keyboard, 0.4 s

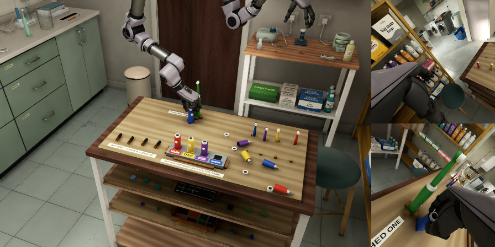R 27 861 1334, 0 100 0, 99 0 -14, 24, tips 15 27 124, 22 66 126, 5 66 125, -11 40 66, -27 38 59. L 534 492 1532, 0 100 0, -75 0 66, 96, tips 15 12 123, 26 -105 124, 5 -106 125, -16 -106 122, -40 -102 103. Base. Camera 953, 0 58 82, 100 0 0

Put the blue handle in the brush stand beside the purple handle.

R> a1 f3 x19 thumb 1 10 -4 index -1 -8 -2 middle 0 -7 -2 ring 0 0 -2 little 0 0 -2
